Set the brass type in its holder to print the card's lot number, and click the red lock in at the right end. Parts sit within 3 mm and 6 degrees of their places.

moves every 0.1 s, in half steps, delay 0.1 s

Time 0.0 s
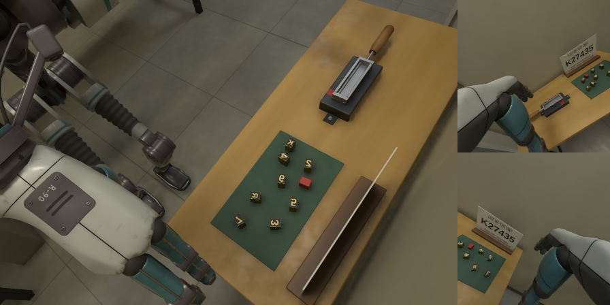C560 R464585268500600500576500435119t521486652i530630654m506630655e352564223 L526582389500600500423500564119t521514652i530370654m506370654e474566510

hold
Ri499500500m500498500
Ri497500500m500476498
Ri494500500m501446482
Ri493500499m502433454
Rm502451448
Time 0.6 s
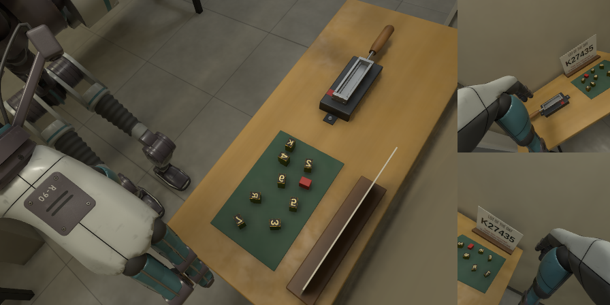C560 R464585268500600500576500435103t521486652i525629653m506589645e352564223 L526582389500600500423500564119t521514652i530370654m506370654e474566510

Rm502479463
hold
Rm501498492
Ri499499500m500500494
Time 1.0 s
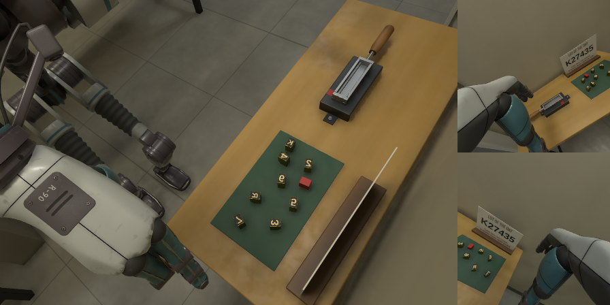C560 R464585268500600500576500435084t521486652i522625654m508555598e352564223 L526582389500600500423500564119t521514652i530370654m506370654e474566510

R506510504500506500500t500503501i499496500 L502500504
R517524511500514500500t500507501i500493500 L503500512
R529532520500522500500t500510501i500493499 L507500518e506534502
R538532526498528500500t500511501i500493499 L509502521e497524508
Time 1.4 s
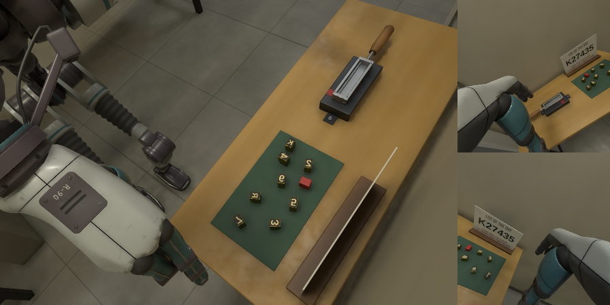C560 R466588269500600500572500430075t522491653i521617656m508555593e355565223 L526582390500600500423500564119t521514652i530370654m506370654e475569510

R538530528498532500500t500510500i500493499e565482522 L509502523e485502513
R536530528498532500500t500510500i500492500e562466526 L505500524e475486518
R548534533498542500500t500511500i500490500e575438541 L508498534
R569548548498558500500t500511500i500489500e609410571 L515498549
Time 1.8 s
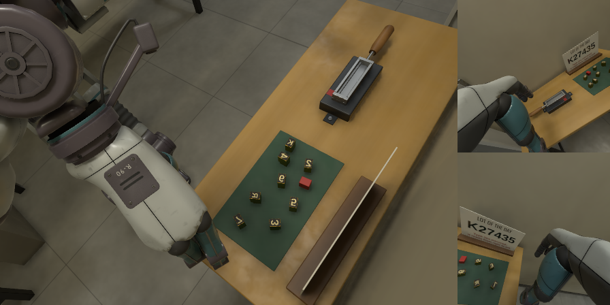C560 R474593274500600500557499418059t522503653i522609655m508555593e368561227 L528583394500600500423500564119t521514652i530370654m506370654e472570512

R584558557496568500500t500511500i500489500e630404596 L520500561
R588560561496572500500t500510500i500489500e643444605 L520502559
R584560557496570500500t500510500i501489500e637464612 L515502545
R577562551496564500500t500509500i501489500e621466617 L510500525
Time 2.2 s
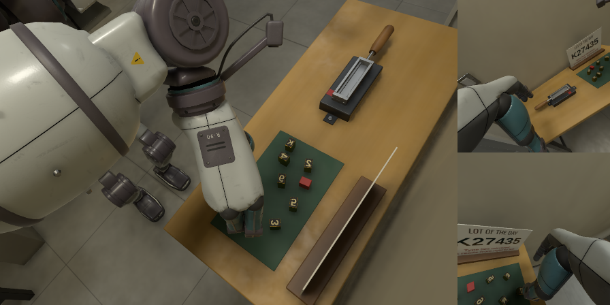C560 R492606286500600498507498400037t522517653i522594655m508555593e393546245 L531583407500600500423500564119t521514652i530370654m506370654e460561519

R565558542496554500500t500510500i501490500e601486602 L505498514
R550560535498542500500t500510500i500495500e577502581
R533558522498528500500t500510500i500496500e554506559
R519552511498516498500t500502499i500495499m500500499e532512532 L500500498
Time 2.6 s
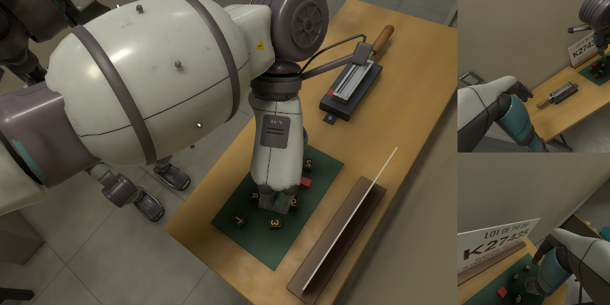C560 R504619294498600497471496404020t521529654i523584655m508555593e415543266 L532582409500600500423500564119t521514652i530370654m506370654e456559521

R508542505500508498500t500500499i500499500m500499500e517518511
R502530502t500502500
R500516500t500504500i500498500
R500506500t500499500i500501500
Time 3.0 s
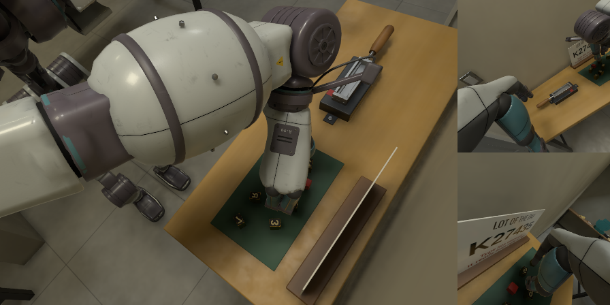C560 R506627295498600496466496406016t522532653i523582655m508554593e420546271 L532582409500600500423500564119t521514652i530370654m506370654e456559521

Rt500501500i500501500
Rm500501500
hold
hold
R504512494502502498500
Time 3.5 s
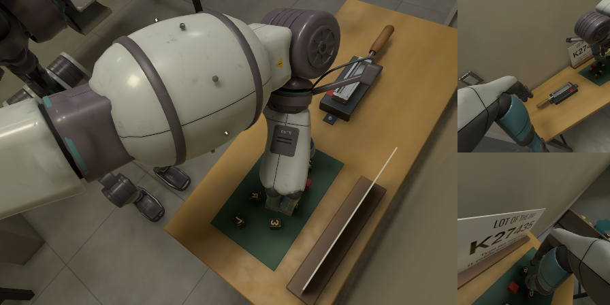C560 R506627295499600496466496406014t522534653i523582655m508555593e420546270 L532582409500600500423500564119t521514652i530370654m506370654e456559521

R509524487502506496500
R507532488
R504530496t500501500i500499500
R500524500t499505500i500496500
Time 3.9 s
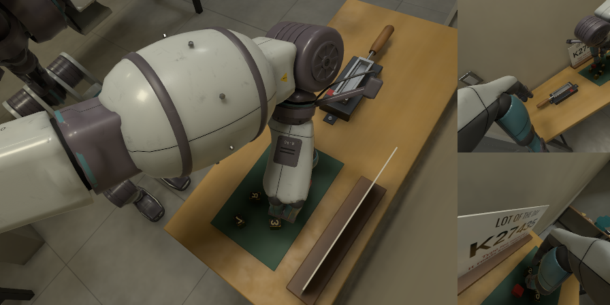C560 R507632293500600497464498407014t522534653i523582655m508555593e420549269 L532582409500600500423500564119t521514652i530370654m506370654e456559521

R500516502
R500508500t500504500i501495500
R500504500t500504500i500495500
R500502500t500504500i500495500
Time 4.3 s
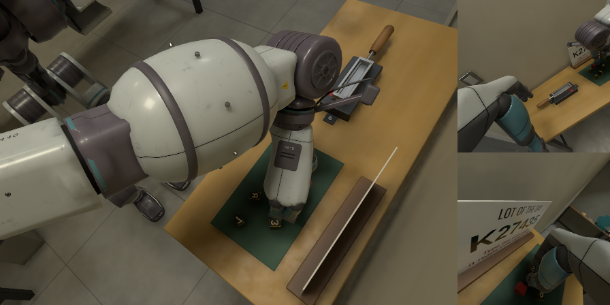C560 R507635294500600497464497407008t521539653i523578655m508555593e421552269 L532582409500600500423500564119t521514652i530370654m506370654e456559521

Rt500501499i500498499
Rt501506498i501493498m500500497
Rt501511496i502488496m500499496
R500498500t501513496i502488496
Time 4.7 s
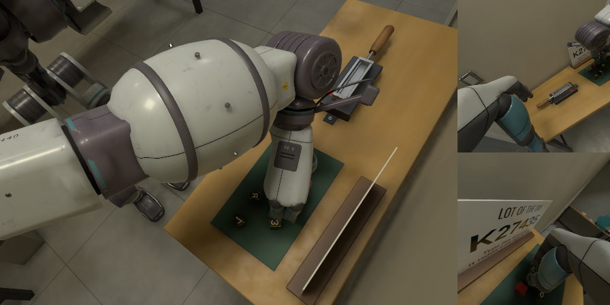C560 R507635294500600497464497407006t521540653i524576655m509555591e421552269 L532582409500600500423500564119t521514652i530370654m506370654e456559521

R500488500t501513496i502488496m500500496
R500476502m500500496
R507464512500496500500m500500496e499478510
R518458527500488500500m500500496e503470522
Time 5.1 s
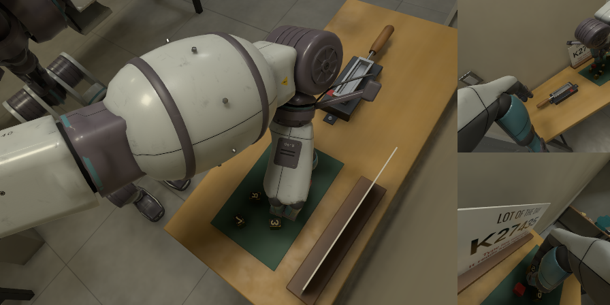C560 R507633294500600497464498407004t521540652i524575654m509554587e421551269 L532582409500600500423500564119t521514652i530370654m506370654e456559521

R536454558500474500500
R553456587500460500500m500500496e530512536
R567466608498450500500e542554533
R571480612498446500500m500500497e549568539
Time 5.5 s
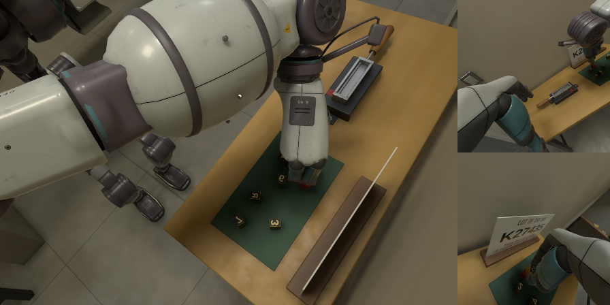C560 R516623308501600497485497401004t521541652i524575654m509554582e424548275 L532582409500600500423500564119t521514652i530370654m506370654e456559521

R573492616500446498500m500501497e541538552
R573496618500444496500e542518566
R574498620500444496500e540532562
R574500620500444496500e536530562
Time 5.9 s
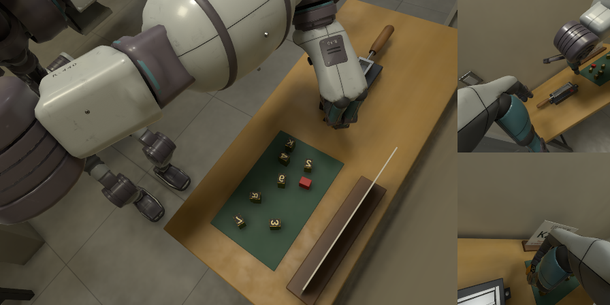C560 R531621332501600497524496403005t521541652i524575654m509555579e434557287 L532582409500600500423500564119t521514652i530370654m506370654e456559521

R571502614502446496500e532518564
R567502608502448496500e530528558
R558500593502456496500e525540549 Le502502500
R547500575502464496500
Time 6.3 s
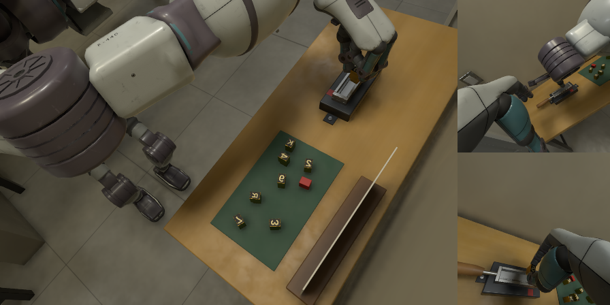C560 R546621355502600497558496419005t521541652i524575654m509555579e441562300 L532582409500600500423500564119t521514652i530370654m506370654e456560520

R531500552500474496500
R517500541494484496500 Li504493498
R508498528490492497500 Li504490497
Li505488496
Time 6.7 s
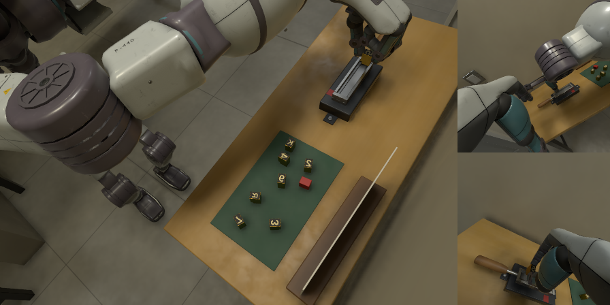C560 R552621363503600505570502429005t521541652i524575654m509555579e443568304 L532582410500600499422501563119t521514652i525379656m506370654e454559521

Li506486496
Li506486496
Li507486496
Li508489496
